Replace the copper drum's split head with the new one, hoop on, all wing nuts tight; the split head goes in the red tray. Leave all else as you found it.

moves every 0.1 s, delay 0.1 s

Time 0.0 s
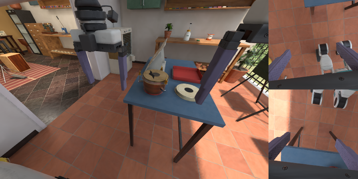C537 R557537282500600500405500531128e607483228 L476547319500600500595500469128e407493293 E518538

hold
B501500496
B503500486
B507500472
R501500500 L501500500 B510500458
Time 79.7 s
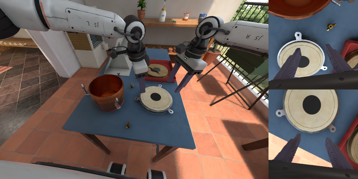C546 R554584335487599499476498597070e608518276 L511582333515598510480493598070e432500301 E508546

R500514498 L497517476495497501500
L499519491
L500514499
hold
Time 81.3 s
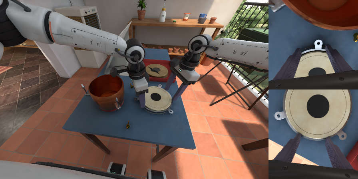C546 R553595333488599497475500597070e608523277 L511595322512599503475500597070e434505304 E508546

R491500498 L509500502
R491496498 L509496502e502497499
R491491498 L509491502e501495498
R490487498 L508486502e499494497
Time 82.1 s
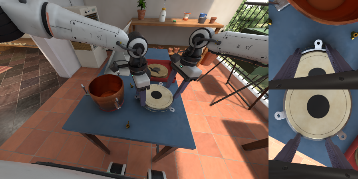C546 R553589333489599497475500597070e608520277 L511589322510599502475500597070e434502302 E508546

hold
hold
R490487498 L509485502
R490475498 L509472502
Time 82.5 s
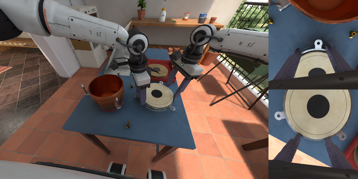C546 R553588333489599497475501597070e608520276 L511589322510599502475500597070e434501302 E508546

R489462498 L509460502
R489455498e494480498 L509454502
R488452498 L508451502
R486454497 L506452502
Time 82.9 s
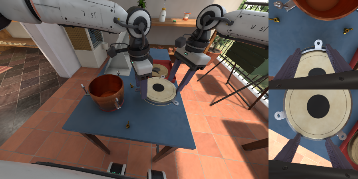C546 R553575333490599497475501597070e606514276 L511575322510599502475500597070e433497299 E508546

R480462497 L499459502501501496500
R471470496500501504500 L490468502
R460480495500502504500 L479479502501502496500e473495490
R452488494500503504500 L471488502501503495500e465499489
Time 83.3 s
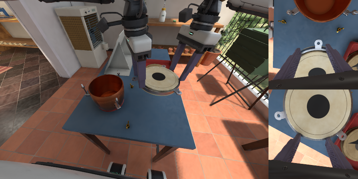C546 R549559332490599497476501597070e601507276 L506559322510600502476500597070e429492296 E508546

R446494494499503504500 L465493502501504496500
R444496494500503504500 L462496502501504496500
R443497493500503504500 L462497502501504496500
R442497493500503504500e468493509 L461497501500503496500
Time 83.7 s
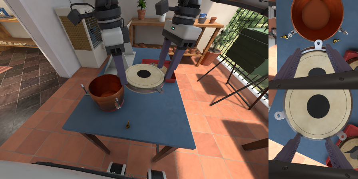C546 R529556330490599497482501598070e587503282 L486556323511599502482500598070e409494289 E508546

R442498493500503504500 L461497501500503496500
R442498493500503505500 L461497502501504496500
R442498494500504505500 L461498502501504497500e468513481
R443498493500503505500 L462498501501504497500e471512480
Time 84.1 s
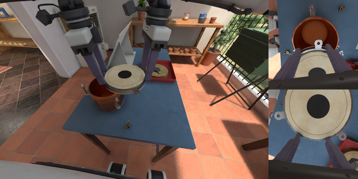C546 R511556329490599498487501599071e576502284 L468556323511599501487500599070e397499284 E508546

R448499493501503505500 L467499500500503497500
R455501494501503505500 L474500501500503497500
R469505496 L488505501
R481508498 L500508500
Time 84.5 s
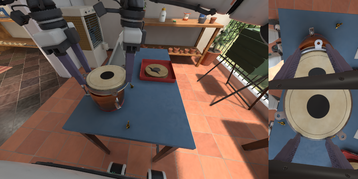C546 R494557327490599498492501600071e562501286 L451557324511599501492500600070e386505277 E508546

R487506498 L507505500
hold
hold
hold
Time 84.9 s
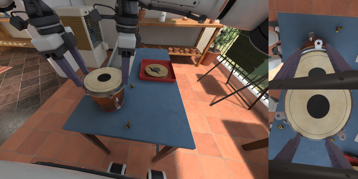C546 R492560327489599499492501600071e561503286 L448560324510599501492500600070e385507276 E508546

R489499500500496504500 L509500497500497496500
R488501502500493504500 L509502495501493496500
R488502503500492504500 L509502494501492496500
R488502502500492504500 L509501494501492496500
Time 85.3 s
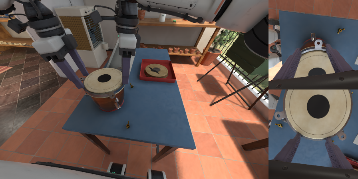C546 R492561328490599498486501599071e560504287 L448561322510599501486500599070e384507275 E508546

R488502502500492504500 L509502495501492496500
R487503501500492504500 L509502496501493496500
R488503500 L509502498501496496500
R489503497 L508502500
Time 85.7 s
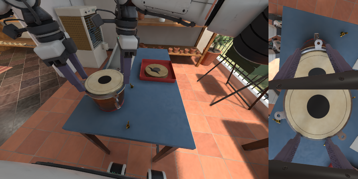C546 R491563330490599497475501597071e558506288 L449563320510599502475500597070e382508274 E508546

R489504496 L508503501
R489504496 L508503501
R489504496 L508503501
R489503496 L508502501501500496500
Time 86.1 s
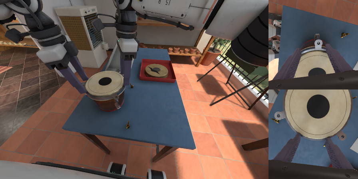C546 R491565330490599497474500597071e558507288 L449566319510599503475500597070e382509274 E508546

R489501497 L508500502
hold
hold
hold
R489501496 L508501501
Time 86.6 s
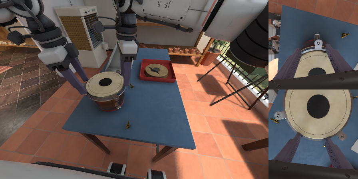C546 R491566331490599497474500597071e558508288 L449567319510599503474500597070e382509274 E508546

R489505496 L508504501
R489506496 L508506501
R489505496 L508505502
R490503496 L509502501
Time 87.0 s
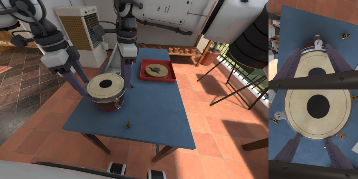C546 R491569331490599497474500597071e558509289 L449569319510599503474500597071e381510274 E508546

hold
hold
R492500497 L505500501
R495500498 L502500500e497499494
R499499499 L499499499e496500493
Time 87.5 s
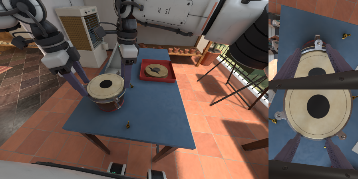C546 R491569331489599497474500597071e559509289 L449569319511599503475500597071e381511274 E508546

R501497500 L497497499e495503494
R502487501 L497488499
R502476499500499501475 L499477500500499500475
R501468492500495500500 L505469503500495500500
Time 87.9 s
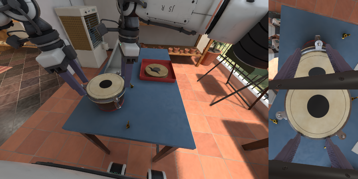C546 R491567331487599497474500597070e561508289 L448567319514599503474500597070e380510271 E508546

R502468484501489499500 L513468508499488500500
R503479469502477498500e510484493 L524479516497474501500
R505492455503466497500e517487494 L536492523497461502500
R506499449503461496500 L541499527497454502500
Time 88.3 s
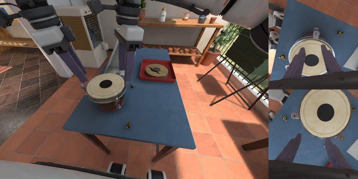C546 R492555323489599496456498590055e562502286 L453555323512599504455502589045e387503276 E508546

R505500448503460496500 L542501528497453501500e547475524
R505501448503460496500 L542501527497453501500e551478522
R505504450503462496500 L542500527497453501500e555483520
R504515461502472497500 L543501527497453501500e557489518
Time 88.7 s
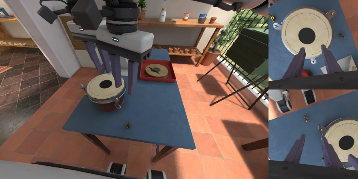C546 R494555301496600498413498550045e569499284 L471555335506600505408504539045e407492287 E508546

R502528476500482498500 L543501527497453501500e560494517
R501542489499491499500 L542502527497454501500
R500550496 L539505525498456501500
R500552499 L528518518499468501500
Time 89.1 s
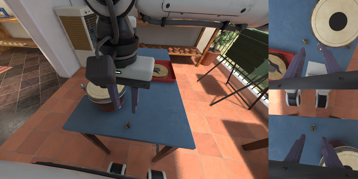C546 R496566289500600500402500521045e571503286 L490555346501600501405502470045e434489295 E508546

R500550499 L517532511500483501500
R499539500 L506544506500493500500
R500526500 L501549502
R500513500 L500550500
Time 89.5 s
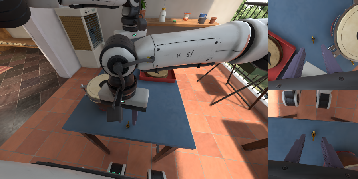C546 R495587289500600499402500521045e570513290 L498567352500600499419499441045e445496300 E508546

L500547500
L500537500
L499525500
L500512499
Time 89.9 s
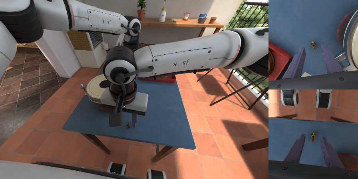C546 R495590289500600499402500521045e570514290 L499587352500600499419500441045e444503303 E508546

hold
L500500500
hold
R500501500500499500500 L500501500
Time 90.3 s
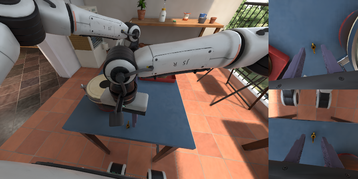C546 R495590289500600499402500521045e570514290 L498590352500600500419500441045e444505304 E508546

R500505500501496500500 L499505500500499500500
R500510500501493500500 L499510500
R500512500500494500500e498503501 L499512500500499500500
R500511500 L500510501
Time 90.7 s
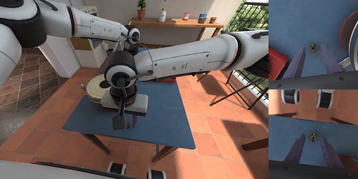C546 R496594289500600500401500514045e570516291 L498594351500600500420500440045e443506304 E508546

R499507500 L500506500
R500503500
hold
R500499500500500500460 L500500500500500500460
R500500500500500500460 L500500500500500500460
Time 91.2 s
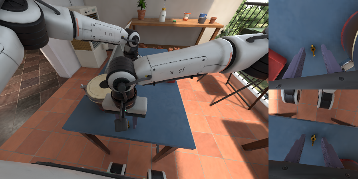C546 R495595289500600500401500514045e570516291 L498596352500600500420500440045e444507305 E508546

R500500500500500500460 L500500500500500500460
R500500500500500500460
R500500500500500500479 L501500500500500500468
hold
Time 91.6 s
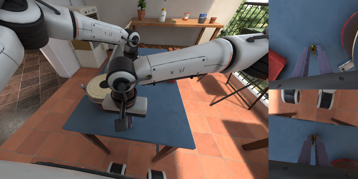C546 R495595289500600500401500514004e570516291 L498596352500600500420500440011e444507305 E508546

L500500500
hold
hold
hold
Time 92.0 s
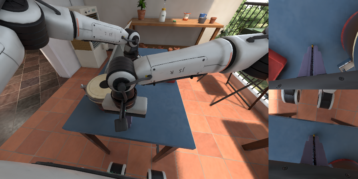C546 R495595289500600500401500514003e570516291 L498596352500600500420500440003e444507305 E508546

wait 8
L500489500
L500477500
L500465500
L500457500
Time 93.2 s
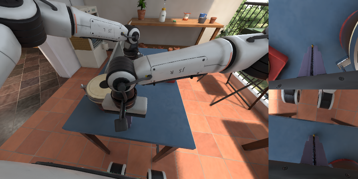C546 R495595289500600500401500514003e570516291 L498591352500600500420500440003e443505304 E508546

L500452500
L500451500
L499452500
L497455499
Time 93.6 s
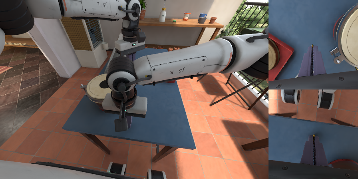C546 R495595289500600500401500514003e570516291 L498571352500600500420500440003e443498300 E508546

L486466495
L474480491
L467492490
L467500490
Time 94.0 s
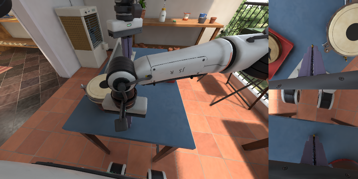C546 R495595289500600500401500514003e570516291 L492556350500600500420500440003e439491297 E508546

L478508493
L491513497
L499510499
hold
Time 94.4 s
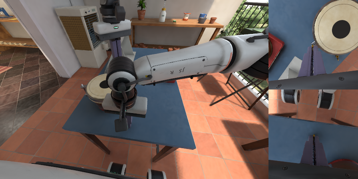C546 R495595289500600500401500514003e570516291 L483559346500600500420500440003e428491295 E508546

L500500500
hold
hold
L498501503
L496502505
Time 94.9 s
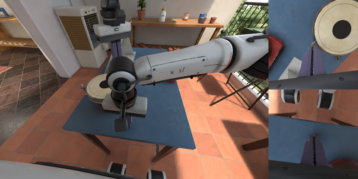C546 R495595289500600500401500514003e570516291 L482559347500600500420500440003e429491295 E508546

L495503506
L496502506
L497502504
L499503501
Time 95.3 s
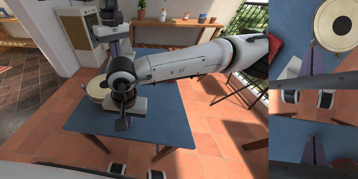C546 R495595289500600500401500514003e570516291 L481560349500600500420500440003e428492296 E508546

L500504500
L500504500
L500504500
L500503500
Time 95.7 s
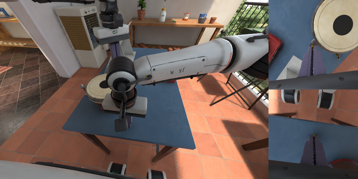C546 R495595289500600500401500514003e570516291 L481562349500600500420500440003e428493296 E508546

hold
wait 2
L500502500
L500504500e501498498
L500505500
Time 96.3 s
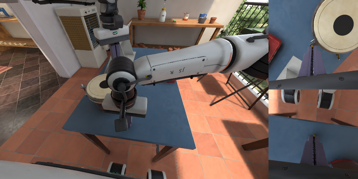C546 R495595289500600500401500514003e570516291 L481563349500600500420500440003e428493296 E508546

L500503500501504500500
L500502500501522500500
L500501500500541500500
L500501500500550500500
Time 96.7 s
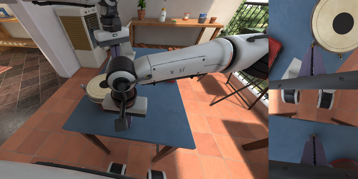C546 R495595289500600500401500514003e570516291 L481564349500600500409500460003e427494297 E508546

L500501500500552500500
L500501500500552500500
L500501500500552500500e497506503
L500501500500552500500
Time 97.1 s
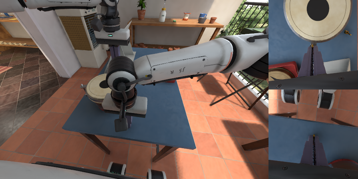C546 R495595289500600500401500514003e570516291 L481564349500600500406500535003e425498299 E508546

L500501500500549500540
L500501500500530500540
L500501500500511500540
L500501500500502500540
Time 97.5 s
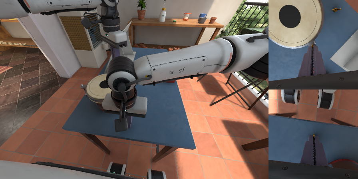C546 R496595289500600500401500514003e570516291 L481564349500600500439500579003e425500299 E508546

L500501500500500500540
L500500501500499500525
hold
hold
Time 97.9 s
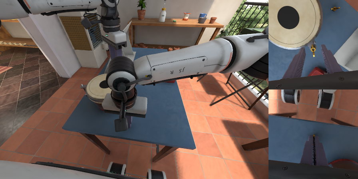C546 R495595289500600500401500514003e570516291 L481565349500600500440500580045e425500300 E508546

L502500500
L509499500
L516499500
L518500499
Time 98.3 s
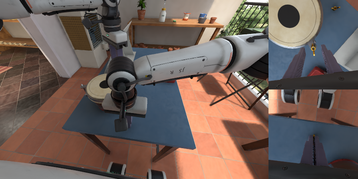C546 R495595289500600500401500514003e570516291 L483564349500600500440500580045e428500300 E508546

L517500497
L515500492
L511500488
L506500484
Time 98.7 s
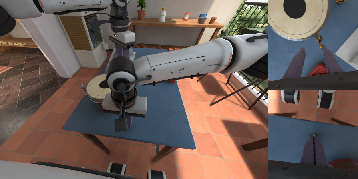C546 R496595289500600500401500514003e570516291 L490564347499600500440499580045e431500301 E508546

L500500483
L493500486
L489499489
L486500489e484495493
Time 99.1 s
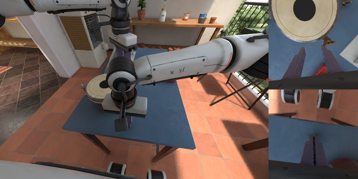C546 R495595289500600500401500514003e570516291 L490565342500600501440499580045e428498299 E508546

L485500489
L484500495
L483500502
L484500509
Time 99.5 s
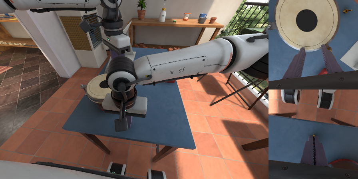C546 R495595289500600500401500514003e570516291 L484564338500600501440500580045e421497297 E508546

L488500513
L494500516
L501501517
L507501514
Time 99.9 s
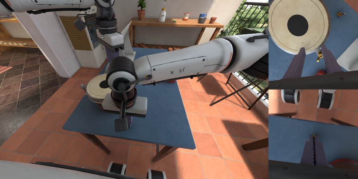C546 R496595289500600500401500514003e570516291 L479564344500600500440500580045e421499298 E508546

L511500511
L514500510
L516500510
L516500505
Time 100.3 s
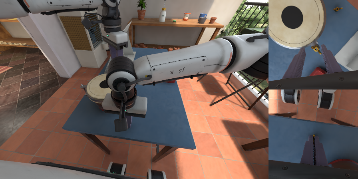C546 R495595289500600500401500514003e570516291 L483564348500600500440500580045e426500300 E508546

L516500498
L515500491
L513500487
L507500484
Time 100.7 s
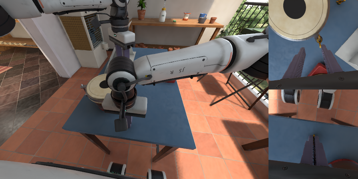C546 R495595289500600500401500514003e570516291 L489565348499600500440499580046e431500301 E508546

L499500483
L492500486
L489500489
L487500489
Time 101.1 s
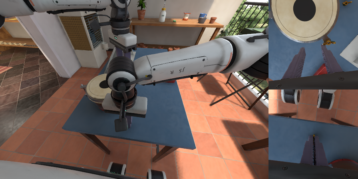C546 R495595289500600500401500514003e570516291 L490565342500600501440499580045e427498299 E508546

L484500490e484496493
L483500495
L484500501
L489500502
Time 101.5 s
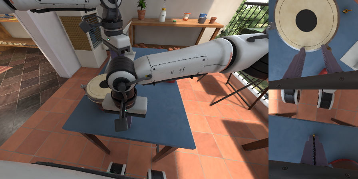C546 R495595289500600500401500514003e570516291 L484565338500600501440500580045e421497297 E508546

hold
L499500500
hold
L499500502
